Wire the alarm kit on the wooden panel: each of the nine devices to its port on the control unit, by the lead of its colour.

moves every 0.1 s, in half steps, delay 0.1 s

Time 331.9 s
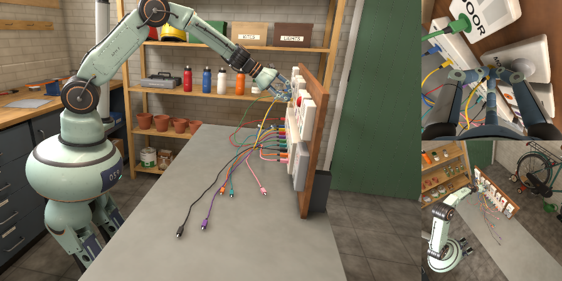C521 R573552528582556488515458411003t500487645i502500643m488506645e448482510

R510514497t500509496i491496494m512493493
R506514498t500503499i498499499m504497498
R504514499t500499500i502501501m499500500
R503512498t500497500i503502501m497501500
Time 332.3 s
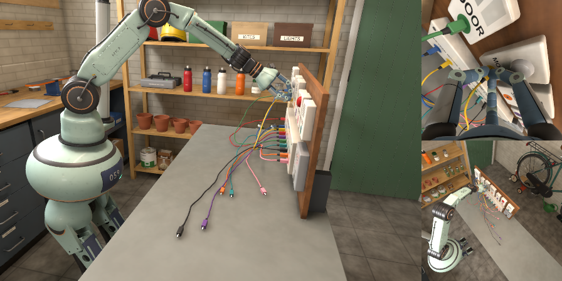C521 R574552528582556488515458410003t500486645i502500642m489507645e448482510

R499508498t500495500i505503501m495502500
R491502501m496501500
R483488504m498500500
R477474506t500502500
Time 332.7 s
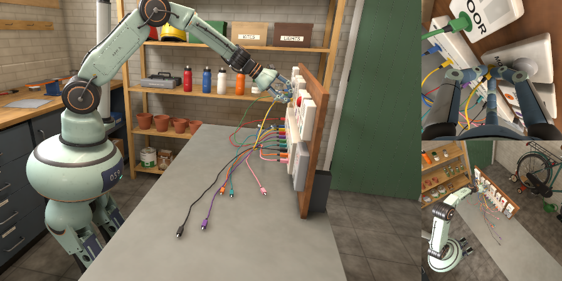C521 R572553528582556488516458411012t500482645i506502643m484509645e446481510

R470462506t500500501i508505502m499501501
R461456508500502500500t500499501i510506503
R450450513500510500500i509506503m498502501
R438452517500522503500t500498501i506504502
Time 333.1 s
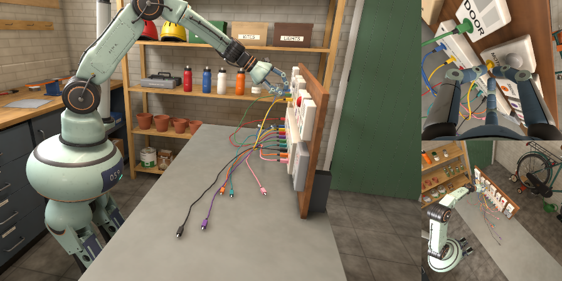C521 R565544529582556487514458410019t500482646i513507645m484509646e438474510

R425488522501536504500
R412528525502548503500
R417556525502554503500t500499500i501501500
R426570523502558503500
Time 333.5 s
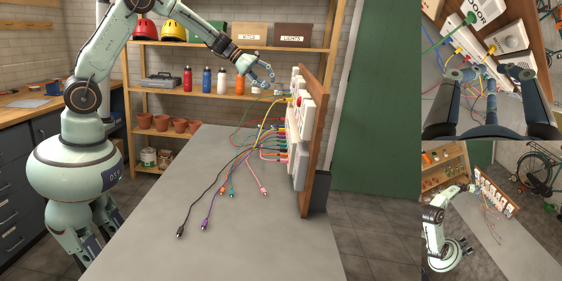C521 R548544533574558466489460409024t500480647i517509647m482510646e434473516

R429578521501558504500
R433574520501556504500
R437568518501550502500
R443564516501544502500
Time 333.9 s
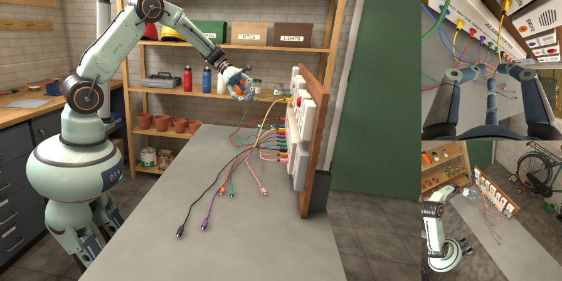C521 R532560537552561440454461420025t500479647i518510646m482510646e440482528

R452552512500534503500
R460544509500526503500
R470532509501518502500
R477524506501512502500
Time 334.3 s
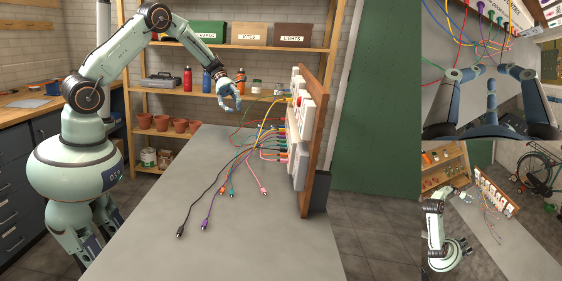C521 R521571539536561430437460433025t500479647i518510646m482510646e444488534

R490512503501506502500
R497504500
hold
hold
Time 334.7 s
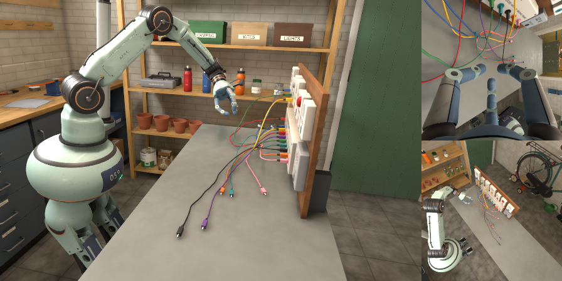C521 R519573540533562429435460435025t500479647i518510646m482510646e444489535

hold
B500498500
B501494500
B502490500
B503486500
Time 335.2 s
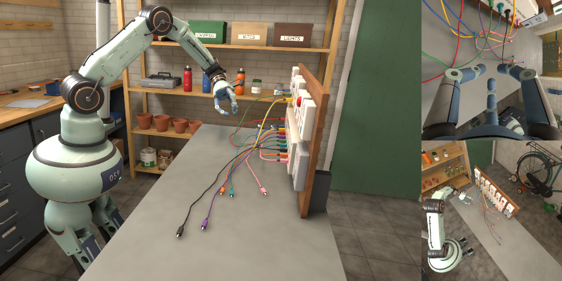C521 R519573538533562429435460435025t500479647i518510646m482510646e444489533

B504482500
B504478500
B504475501
B505472501
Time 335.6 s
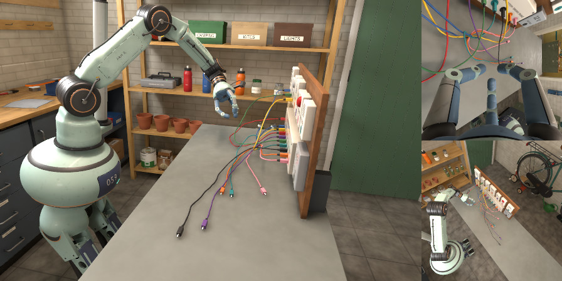C521 R519573528533562429435460435025t500479647i518510646m482510646e444489523

R499500498 B506469500
B506467500
B506466500
B507464500
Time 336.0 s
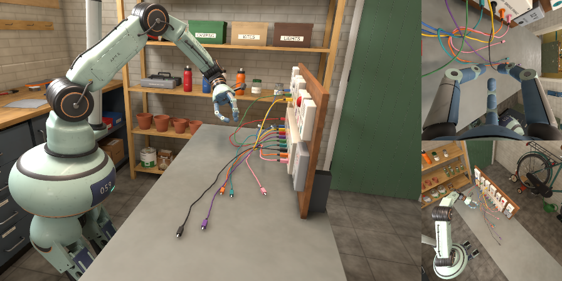C521 R518573514533562429435460435025t500479647i518510646m482510646e443489509

B507463500
B507463501
B507462501
B507462500
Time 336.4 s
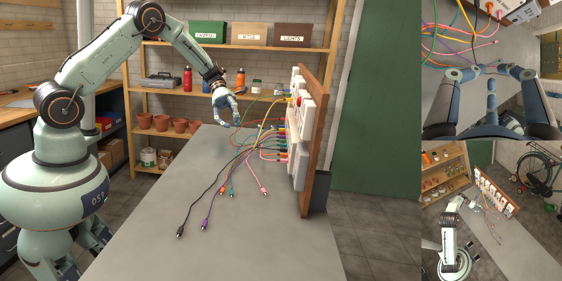C521 R518573497533562429435460435025t500479647i518510646m482510646e442489492

B507464500
B507465501
B506468501
B505469500
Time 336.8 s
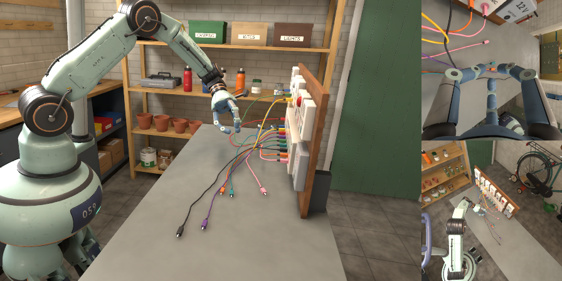C521 R517573482534562429436460435025t500479647i518510646m482510646e442489476

B505471500
B505474500
B504478500
B503481500
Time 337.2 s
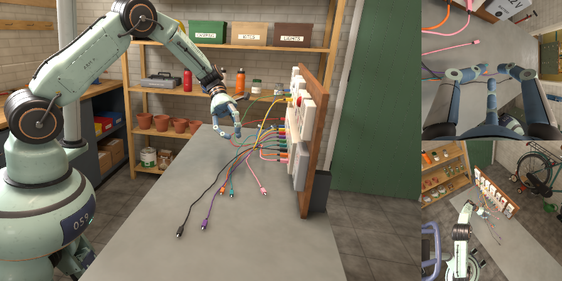C521 R517573470534562429435460435025t500479647i518510646m482510646e442489465

B503485500
B502490500
B501494500
hold
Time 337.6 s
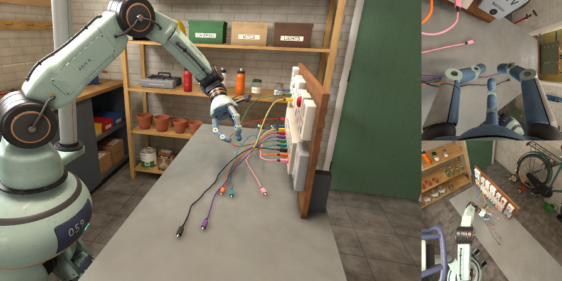C521 R517573465534562429435460435025t500479647i518510646m482510646e441489460

hold
hold
hold
hold
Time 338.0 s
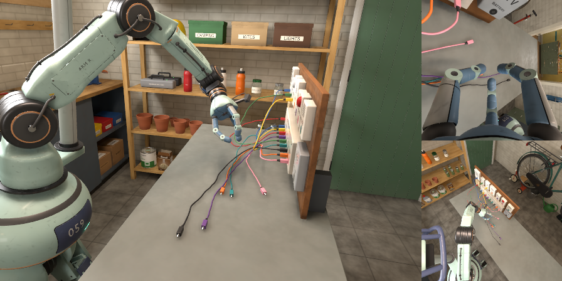C521 R517573465534562429435460435025t500479647i518510646m482510646e441489460

R510504500
R521508502
R534512503
R542516505
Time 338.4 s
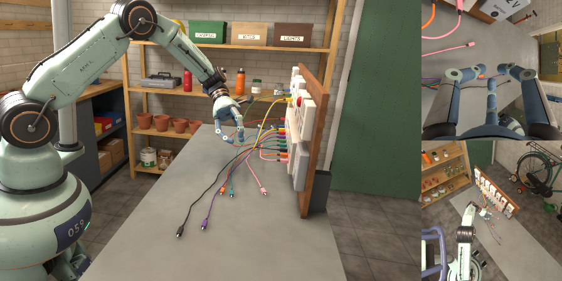C521 R521575465533562429435460435025t500479647i518510646m482510646e444492461

R548520506
R552524505499500498500
R545530505
R532532504
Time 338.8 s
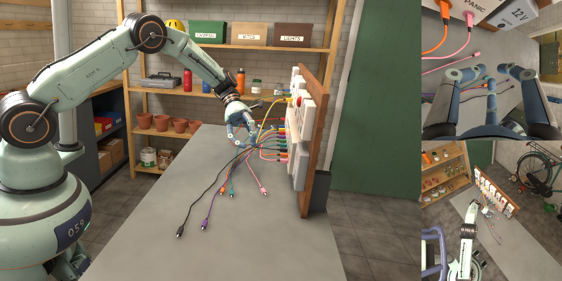C521 R531580466533562428435460435025t500479647i518510646m482510646e450502463

R517530503
R506524501502500499500
R500514500
hold
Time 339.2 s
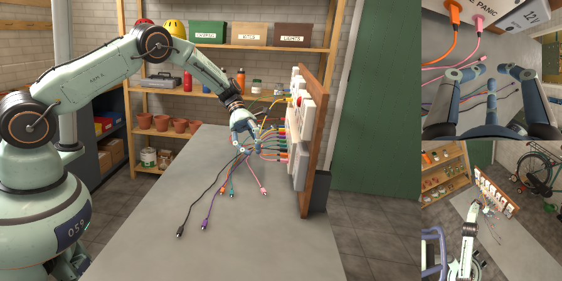C521 R534585467533562429435461435025t500479647i518510646m482510646e453506464

hold
hold
hold
R505500489
R510500476
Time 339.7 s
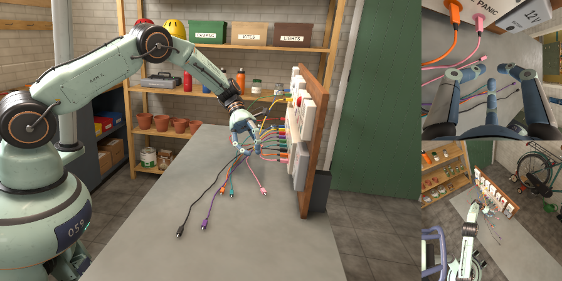C521 R534585466534562429435461435025t500479647i518510646m482510646e453505464

R515500465
R519500457
R524504447
R525514441
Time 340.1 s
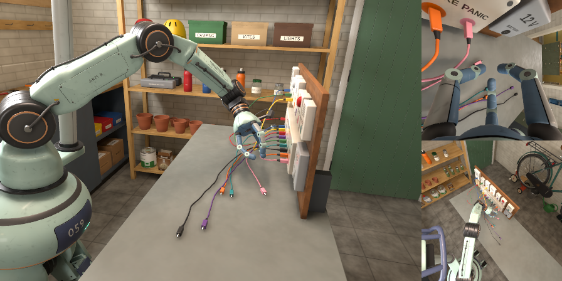C521 R538585457534562429435461435025t500479647i518510646m482510646e455504459

R516542457
R508568477
R503576490499498498500
R500568497
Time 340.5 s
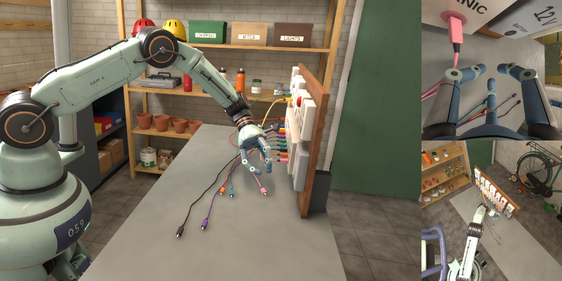C521 R541598450534561429435461435025t500479647i518510646m482510646e459510457

R499556498
R499546498
R500534500
R500522500
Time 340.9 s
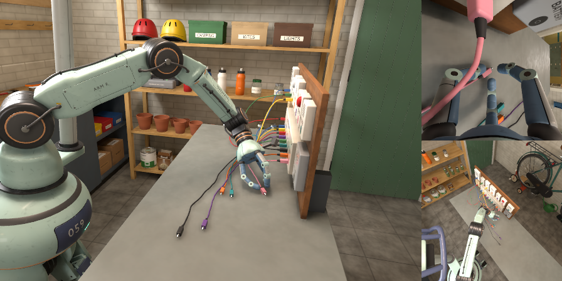C521 R541608450534561429435461435025t500479647i518510646m482510646e461516459

R500510500
R500504500
hold
R499502498
R499502498
Rt500498501
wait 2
Rt500504500i496498500m504498500
R497504500
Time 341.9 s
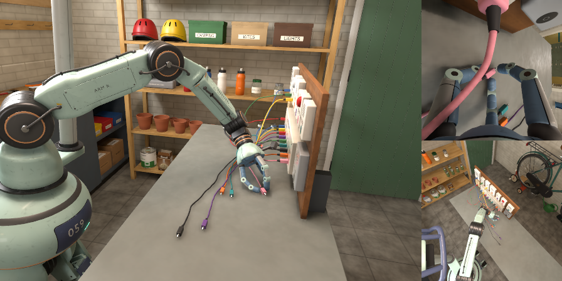C521 R541609450535561429435461435024t500481646i518510646m482510646e462517459

R497506500i496498500
R498504501t500503501i496498500m504498500
R500504500t500503501i496498500m503497500
R500506500t500498501i496498500m499499500
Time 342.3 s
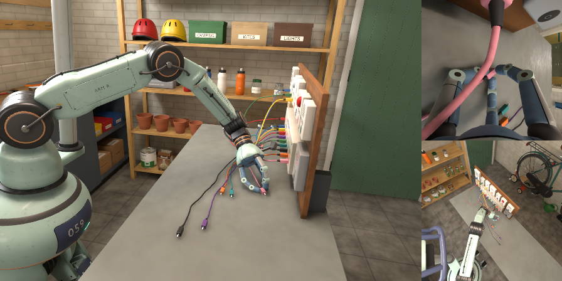C521 R540610450535561429435461435014t500486646i513508647m486509647e462517459

Ri496497500
Ri496497500
Ri496497500
Ri495497500
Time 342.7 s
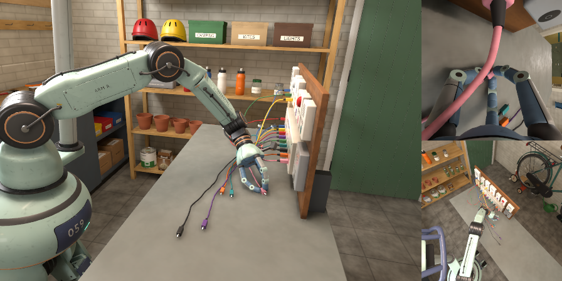C521 R540610450535561429435461435010t500487646i509505647m487509646e462518459

Rt500499501i498500499m499499500
Rt500502499i496498497m504496498
Rt500505498i493496494m508494496
Rt500507497i491495494m510492494
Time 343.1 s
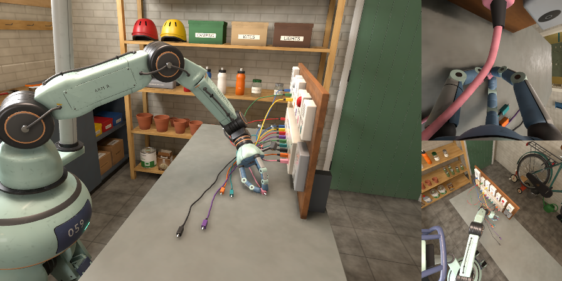C521 R540610450535561429435461435007t500487645i505503646m487509646e462518459

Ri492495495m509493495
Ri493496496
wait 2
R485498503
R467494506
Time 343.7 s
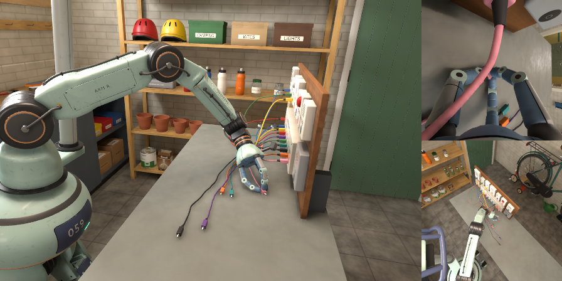C521 R540610450535561429435461435005t500488645i505502645m488509646e461517459

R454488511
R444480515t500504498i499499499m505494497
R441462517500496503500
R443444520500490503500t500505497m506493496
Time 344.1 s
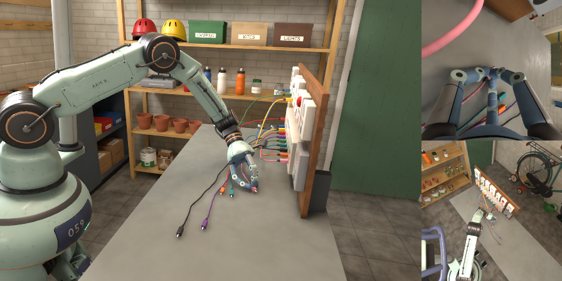C521 R529607453535561429435461434004t500488645i503501644m489509646e456507460

R456420524500478500500t500507497i498499499m507492495
R470402523500466500500t500507496m507491495
R486394522501458502500t500506497i499500500m505492496
R499394520500452503500t500505498i500500501m504493497
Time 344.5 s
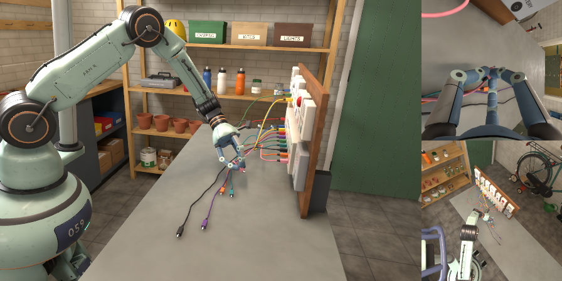C521 R521588458549561438450461423004t500488645i503501644m489508645e442487455

R513400518500452503500i501500501
R524406517501452502500
R540410516500454500500m504493497
R554414514500454500500t500506497
